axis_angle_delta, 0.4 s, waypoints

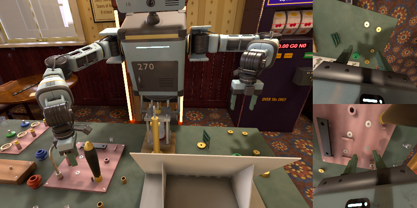R 593 -276 846, -1 0 -100, 91 42 0, 45. L 345 420 962, 0 0 -100, 0 100 0, 70. Base. Camera 1042 137 1346, -87 -13 -47, -12 99 -5

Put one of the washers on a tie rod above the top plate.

right position: 0.2 -0.1 -2.4; rotation: -0.67 -0.06 -0.74 0.3
left position: 0.0 0.0 0.0
